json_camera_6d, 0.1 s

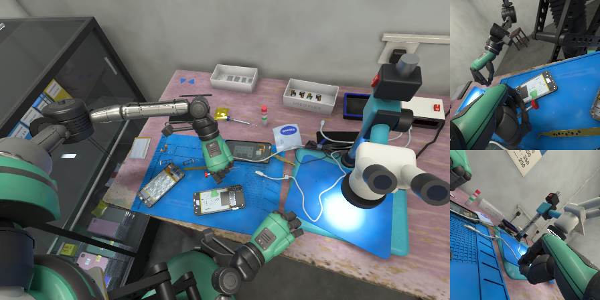R 158 183 624, 61 6 79, 46 -84 -29, 0, tips 13 40 123, 21 48 125, 4 50 125, -12 51 122, -28 53 109. L -22 74 744, 14 51 85, -31 -79 53, 0, tips 18 -38 105, 19 -55 107, 7 -45 63, -10 -43 56, -22 -41 51. Camera 694, -15 -52 -84
{"right": {"position": [0.158, 0.183, 0.624], "rotation": [-0.647, -0.544, 0.534, 0.462, -0.837, -0.293], "gripper": 0.000, "thumb": [0.013, 0.040, 0.123], "index": [0.021, 0.048, 0.125], "middle": [0.004, 0.050, 0.125], "ring": [-0.012, 0.051, 0.122], "little": [-0.028, 0.053, 0.109]}, "left": {"position": [-0.022, 0.074, 0.744], "rotation": [-0.941, 0.335, -0.042, -0.305, -0.790, 0.532], "gripper": 0.000, "thumb": [0.018, -0.038, 0.105], "index": [0.019, -0.055, 0.107], "middle": [0.007, -0.045, 0.063], "ring": [-0.010, -0.043, 0.056], "little": [-0.022, -0.041, 0.051]}}

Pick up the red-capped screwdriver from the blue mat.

{"right": {"position": [0.159, 0.183, 0.625], "rotation": [-0.648, -0.544, 0.534, 0.462, -0.837, -0.293], "gripper": 0.000, "thumb": [0.015, 0.042, 0.123], "index": [0.022, 0.050, 0.125], "middle": [0.004, 0.050, 0.125], "ring": [-0.012, 0.051, 0.122], "little": [-0.028, 0.053, 0.109]}, "left": {"position": [-0.019, 0.073, 0.726], "rotation": [-0.937, 0.310, -0.160, -0.344, -0.751, 0.564], "gripper": 0.000, "thumb": [0.021, -0.053, 0.096], "index": [0.022, -0.040, 0.098], "middle": [0.007, -0.045, 0.063], "ring": [-0.011, -0.043, 0.056], "little": [-0.021, -0.041, 0.052]}}
